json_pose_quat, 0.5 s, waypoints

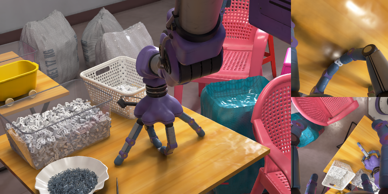R 663 -190 350, 0 0 -100, -12 99 0, 195, tips 0 -110 179, 109 0 179, 0 109 179, -109 0 179. L 595 130 1, -7 0 -100, 99 12 -7, 12, tips 0 15 161, 137 0 165, 0 -16 162, -138 0 163. Camera -462 531 759, 84 -29 -46, -35 -94 -5
{"right": {"position": [0.663, -0.190, 0.350], "rotation": [0.000, -0.060, 0.998, 0.000], "gripper": 0.195, "thumb": [0.000, -0.110, 0.179], "index": [0.109, 0.000, 0.179], "middle": [0.000, 0.109, 0.179], "ring": [-0.109, 0.000, 0.179]}, "left": {"position": [0.595, 0.130, 0.001], "rotation": [0.023, -0.661, -0.749, 0.023], "gripper": 0.012, "thumb": [0.000, 0.015, 0.161], "index": [0.137, 0.000, 0.165], "middle": [0.000, -0.016, 0.162], "ring": [-0.138, 0.000, 0.163]}}

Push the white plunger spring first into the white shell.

{"left": {"position": [0.594, 0.131, 0.001], "rotation": [0.020, -0.661, -0.749, 0.026], "gripper": 0.027, "thumb": [0.000, 0.023, 0.162], "index": [0.140, 0.000, 0.163], "middle": [0.000, -0.024, 0.162], "ring": [-0.144, 0.000, 0.160]}}
